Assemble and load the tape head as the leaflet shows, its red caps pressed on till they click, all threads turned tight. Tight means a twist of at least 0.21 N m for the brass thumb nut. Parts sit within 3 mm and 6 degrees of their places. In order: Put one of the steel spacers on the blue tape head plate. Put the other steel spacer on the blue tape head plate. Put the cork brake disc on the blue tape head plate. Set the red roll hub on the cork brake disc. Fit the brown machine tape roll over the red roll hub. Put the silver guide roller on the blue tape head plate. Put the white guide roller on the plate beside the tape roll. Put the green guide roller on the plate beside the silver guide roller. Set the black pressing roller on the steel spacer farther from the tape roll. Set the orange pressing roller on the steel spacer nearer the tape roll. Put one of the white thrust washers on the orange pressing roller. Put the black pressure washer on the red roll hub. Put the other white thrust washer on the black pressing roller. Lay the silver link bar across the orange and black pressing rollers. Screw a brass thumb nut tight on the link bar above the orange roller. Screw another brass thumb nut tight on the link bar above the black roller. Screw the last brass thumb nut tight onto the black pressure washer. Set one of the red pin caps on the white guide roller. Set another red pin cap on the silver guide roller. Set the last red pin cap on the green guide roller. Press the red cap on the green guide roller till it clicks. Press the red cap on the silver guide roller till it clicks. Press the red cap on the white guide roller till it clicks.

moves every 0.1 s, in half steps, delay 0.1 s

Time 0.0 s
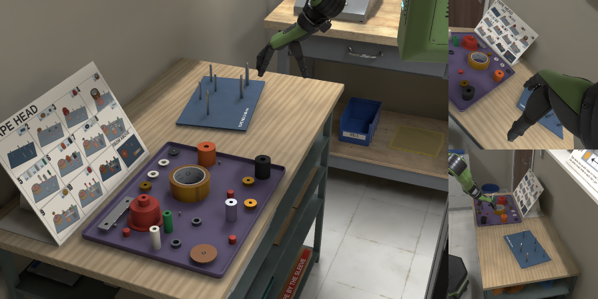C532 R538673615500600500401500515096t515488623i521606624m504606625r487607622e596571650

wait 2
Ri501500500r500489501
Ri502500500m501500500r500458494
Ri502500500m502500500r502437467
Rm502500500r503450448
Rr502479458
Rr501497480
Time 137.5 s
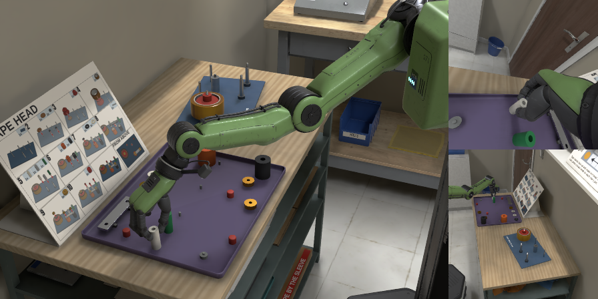C532 R458718509500600500417500444014t515532624i524561626m506560625r490540564e544667554

Rt501517495i498490497m500491497r500500497
Ri497489496m500491496
Rr500500497
hold
Rt502518494r500501497
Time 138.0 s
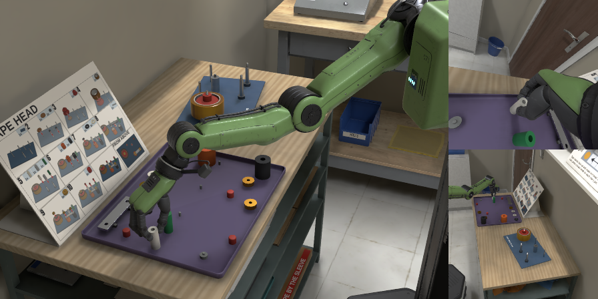C532 R458718509500600500417500444013t515532624i524561626m506560625r490540560e544667554

R500494500
R500484500
R500466500r500501498
R502450499500498500500
R502434510
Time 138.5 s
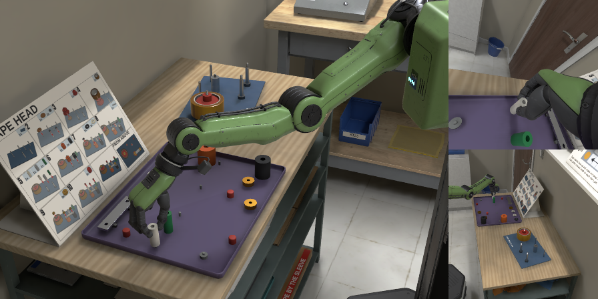C532 R458712509500600500417500444013t515532624i524561626m506560625r490542556e544667554

R503422529500502500500
R505426556500508500500
R510446584499516498500
R513466603499522498500
R511476610500524500500
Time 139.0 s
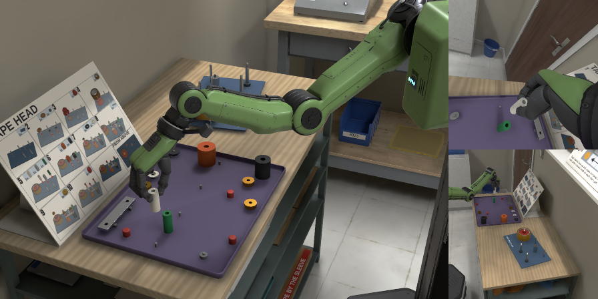C532 R461695526500600499412500453013t515532624i524561626m506560625r490542556e545674560

R510484612502528499500
R510488612501530497500
R511492614502532499500
R510496617500534500500
R511500614500536500500
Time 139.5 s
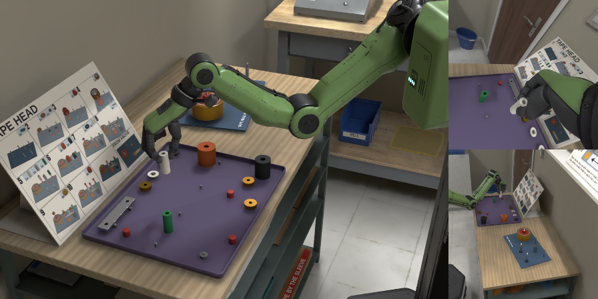C532 R464692552500600500403500476013t515532624i524561626m506560625r490542556e547683576

R510500612502536499500
R510500612501538497500
R511500610501538497500
R511500608500538500500
R511500603500538500500
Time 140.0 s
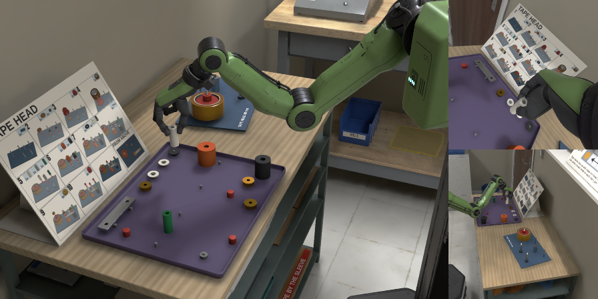C532 R467692582500600500401500511013t515532624i524561626m506560625r490542556e549687594

R510500601500538500500
R509500600502538499500
R511500599502538499500
R511500597502538499500
R511500597500538500500t501517494r500501500
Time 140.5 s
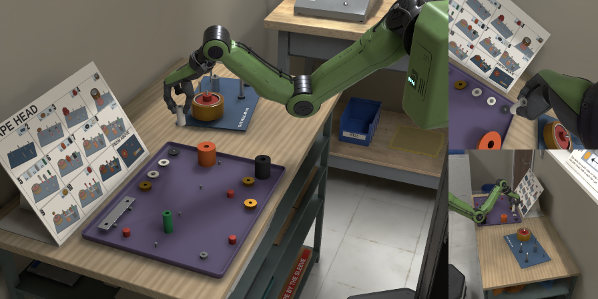C532 R470692608500600500411500545013t515532624i524561626m506560625r490542556e551685611

R510500595500538500500
R512498594502538499500
R512498596502538499500
R512500596502536499500
R511500599502538499500
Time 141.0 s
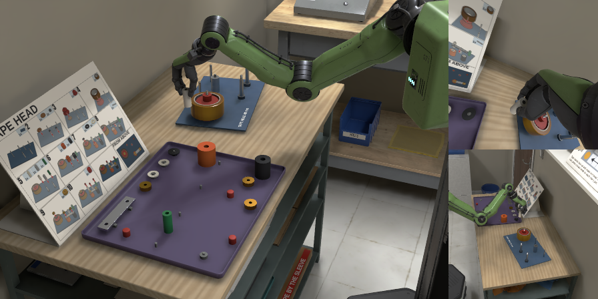C532 R473692637501600500435501576013t515532624i524561626m506560625r490543556e553680624

R510500601501538502500
R512502607501538502500
R513506609502536499500
R514508611502532499500
R512508607502528499500
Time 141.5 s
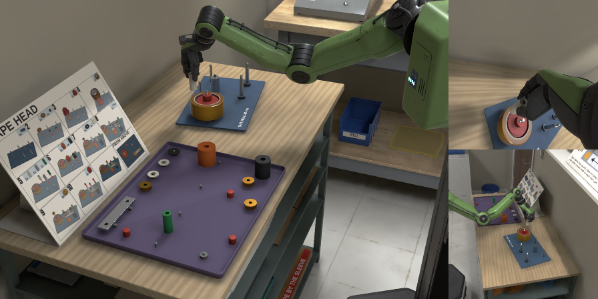C532 R475693662500600499461501592013t515532624i524560626m506560625r490543556e554672635

R513510598500522500500
R511512582501516502500
R509516561503510501500
R507516538
R502516516500502500500
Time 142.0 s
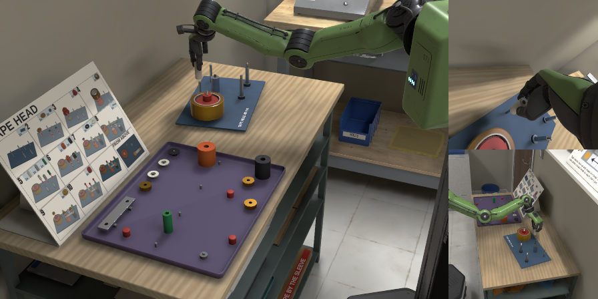C532 R478697684500600500477500597013t515532624i524560626m506560625r490543556e554666640

R501512504
R500508500
hold
hold
hold
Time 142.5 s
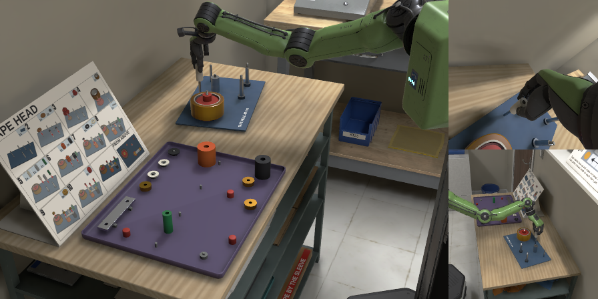C532 R478699686500600500477500597013t515532624i524560626m506560625r490543556e554666640

hold
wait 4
R501502497503500503500
R503504497509498505500
R501504497509498505500
R502502499503498503500
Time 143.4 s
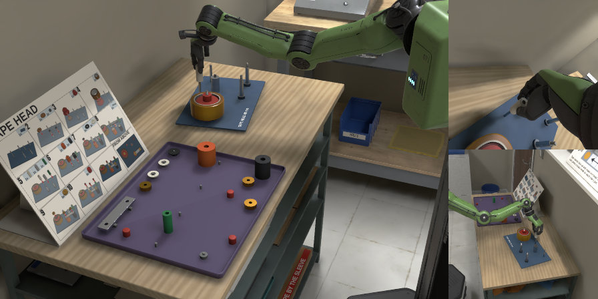C532 R478700685497600504476496597013t515532624i524560626m506560625r490543556e556669641

hold
hold
R500500500501500502500
R500504500
R500508500
R500512500
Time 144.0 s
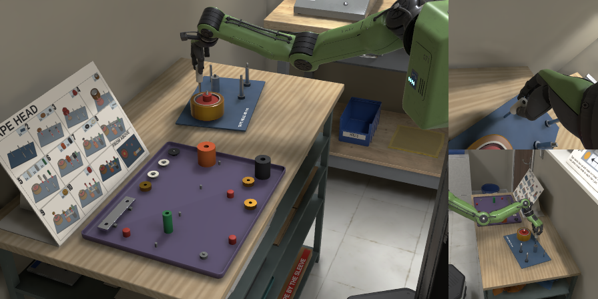C532 R478701686496600505476495597013t515532624i524560626m506560625r490543556e557669641

R499512498
R499508498
R502504499
R502502499
hold
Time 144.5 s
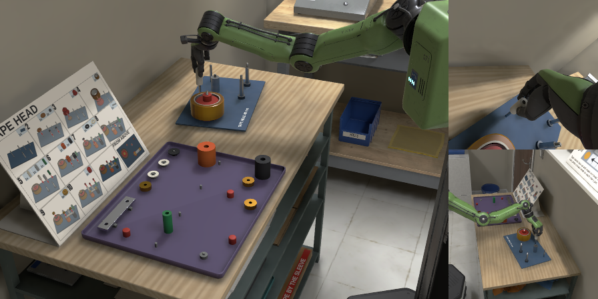C532 R478703685496600505476495597013t515532624i524560626m506560625r490543556e558670641

hold
R500508500500498500500
R500518500
R500530500500498500500
R499540498500498500500
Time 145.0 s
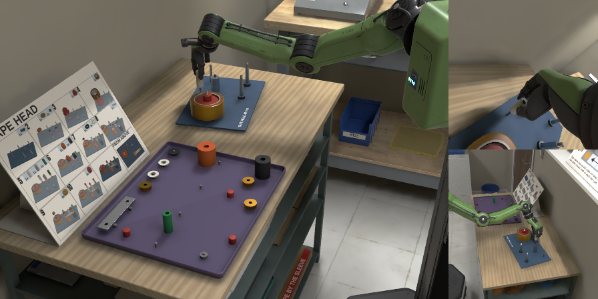C532 R478707686496600505475495597013t515532624i524560626m506560625r490543556e558671640

R499544498500496500500
R500540500500496500500
R500530500
R500518500500498500500
R502510499
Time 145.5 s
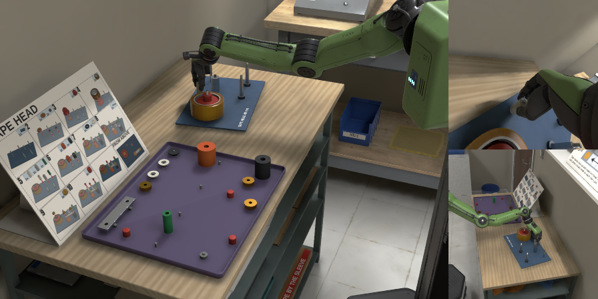C532 R478716686496600504472495596013t515532624i524560626m506560625r490543556e559674639

hold
hold
R499500498
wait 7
Rt500509498i499494498m500496498
R499500498t500499500i500499500m500499500
Rt500499500i500501500m500501500
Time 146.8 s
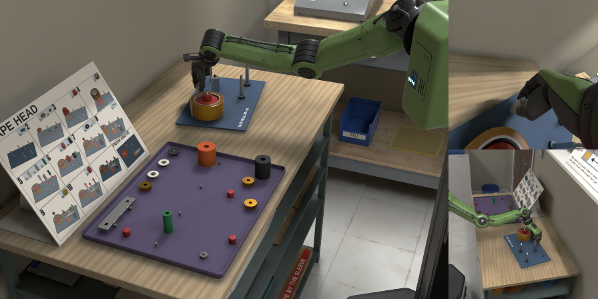C532 R478717686496600504472495596016t514531624i524561626m506561626r490543556e559674639

R499498498t500498500i500503500m500503500
R500488500t500497500i500504500m500504500
R500476500500502500500t500493500i500508500m500508500r500499502
R500460500500504500500t501495500r500498506
R500448494500504500500i500504500r500497507
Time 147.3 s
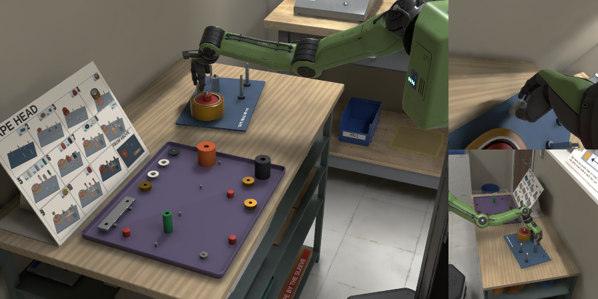C532 R478712685497600504473495596030t514525625i524569626m506569626r490542559e558673639

R498446468500500500500m500501500r500499506
R496454437499494498500r500500504
R494470410499484498500
R492482398499478498500
R491490392497472499500
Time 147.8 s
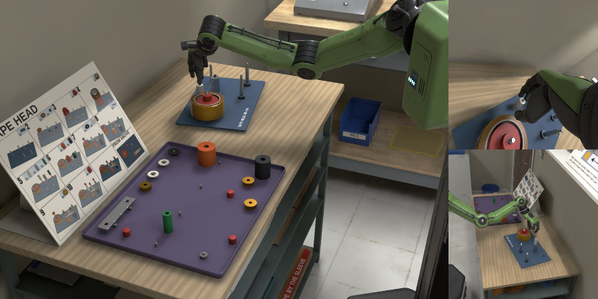C532 R477702668497600504464495593031t515524624i524570626m506570626r490541565e559676637

R491492392497470499500r500499501
R489496392497466499500
R490498394499464498500
R490498399499462498500
R489498403500464500500
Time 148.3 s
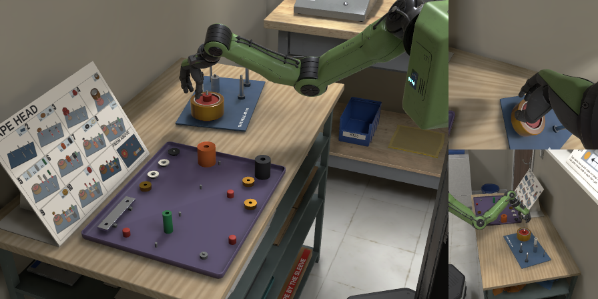C532 R475700640497600502437496577031t515524624i524570626m506570626r490540566e559685627

R490500405498464501500
R492500404497464499500
R492500404499464498500
R490500405500464500500
R490500405500464500500
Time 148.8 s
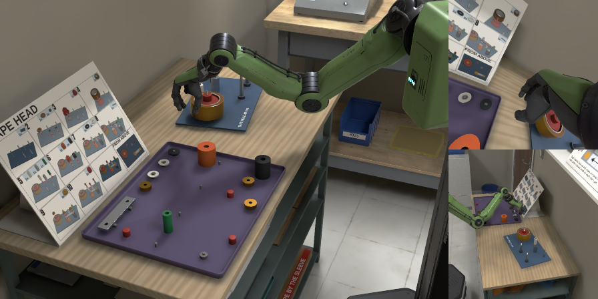C532 R472700615497600501414497552031t515524624i524570626m506570626r490540566e558690614

R492500404499464498500
R492500404499464498500
R491500402500464500500
R491500402500464500500
R493500402500464500500
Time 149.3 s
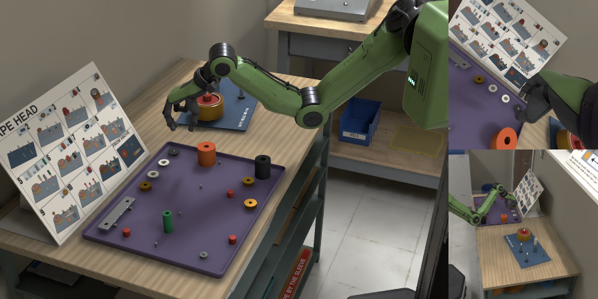C532 R470700587498600500401498517031t515524624i524570626m506570626r490540566e555693598

R494500397500464500500
R493500395499464498500
R493500395499464498500
R492502393500464500500
R491502392500464500500
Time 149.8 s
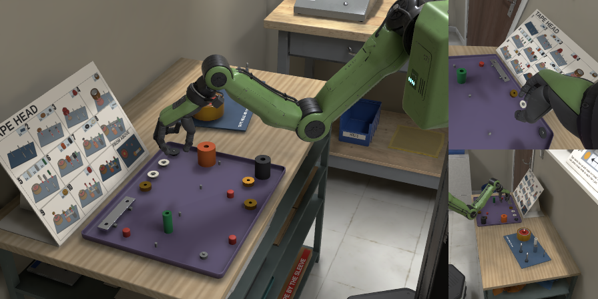C532 R468701562499600499401499486031t515524624i524570626m506570626r490540566e553691580

R492504389500464500500
R492506389500466500500
R494508393500468500500
R495510401500472500500
R496512413500478500500
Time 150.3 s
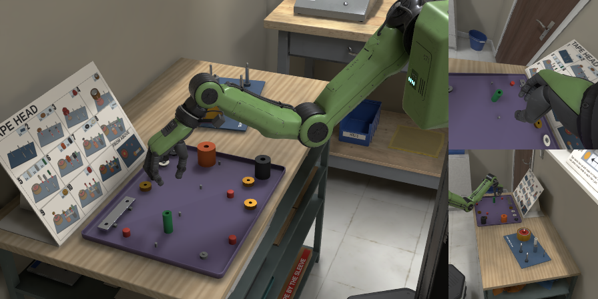C532 R465703531500600500411500455031t515524624i524570626m506570626r490540566e551683564

R496514435500484500500
R497514454500488500500
R500514474
R502514488
R501510497
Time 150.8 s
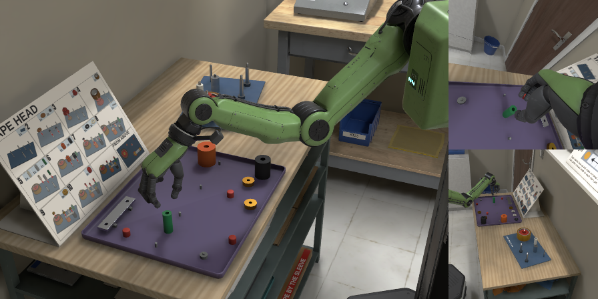C532 R465707523500600500414500448031t515524624i524570626m506570626r490540566e550680559

R500506500
hold
hold
hold
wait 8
R503510501
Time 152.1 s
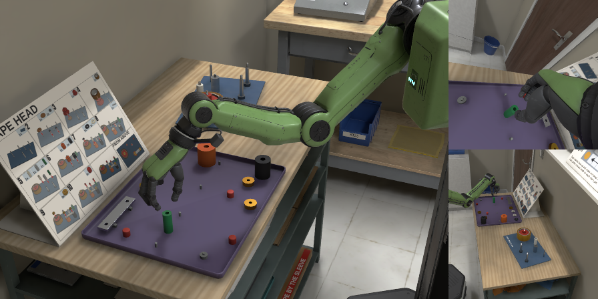C532 R465707523500600500414500449031t515524624i524570626m506570626r490540566e550680559

R503524501
R501538502
R500542500
R500538500500502500500
R500526500
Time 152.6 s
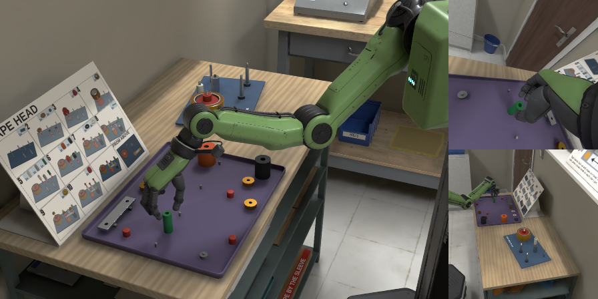C532 R465717523500600500414500449031t515524624i524570626m506570626r490540566e552683560

R500514500
R500508500
hold
hold
hold
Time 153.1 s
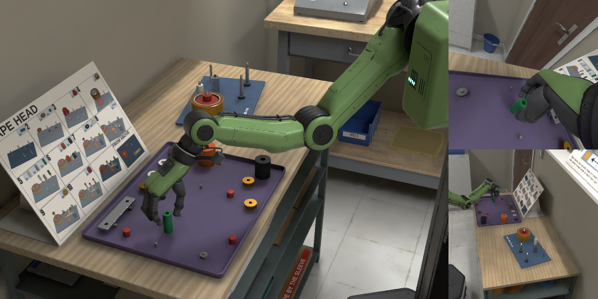C532 R465718523500600500414500449031t515524624i524570626m506570626r490540566e553684560

Rt500505500i500493500m500494500
hold
Rt500505500i500493500m500494500
Rt500505500i500493500m500494500
Rt500504500i500493500m500494500
Rt500499500i500497499m500494499
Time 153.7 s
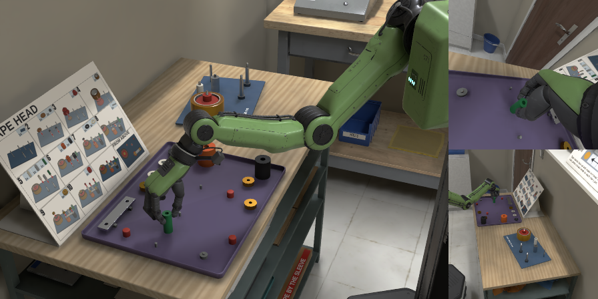C532 R465718523500600500414500449016t515530625i524561627m506561626r490540566e553684560

Rt500504499i499496499m500498499
Rt501512497i499494498m500497498r500501498
Rt502519494i498492497m500495497r500500497
Ri498491497m500494497r500500497
Rt502516495i498490497m500493497r500500497
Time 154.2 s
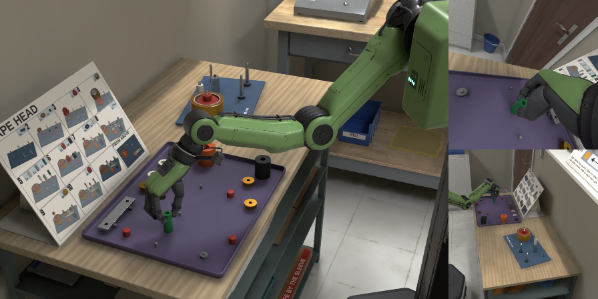C532 R465718523500600500414500449014t515531624i524560626m506560625r490540563e553684560

Rm500492497r500500497
Rr500500497
hold
Rr500501497
R500494500
